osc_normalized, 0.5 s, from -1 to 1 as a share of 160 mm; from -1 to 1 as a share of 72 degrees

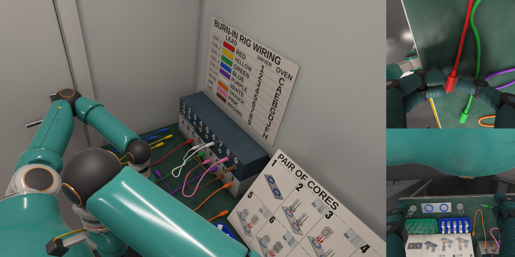R 198 -63 326, 0 0 -100, 0 100 0, 126, tips 0 -75 146, 12 74 147, -12 74 147. L 361 222 12, -4 -12 -99, 98 -18 -2, 15, tips 0 17 128, 12 -15 129, -12 -15 130. Base. Camera 169 -317 840, 43 63 -64, 85 -52 6

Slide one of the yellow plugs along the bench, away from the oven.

[0.000, 0.000, 0.000, 0.000, 0.000, 0.000, -1.00, 0.000, 0.000, 0.000, 0.000, 0.000, 0.000, 0.000, 0.000, 0.000, 0.169, 0.417, 0.185, 0.001, -0.001, 0.408, 0.73, 0.000, 0.008, 0.008, 0.000, -0.003, 0.007, 0.000, -0.006, 0.002, 0.000, 0.000, 0.000]
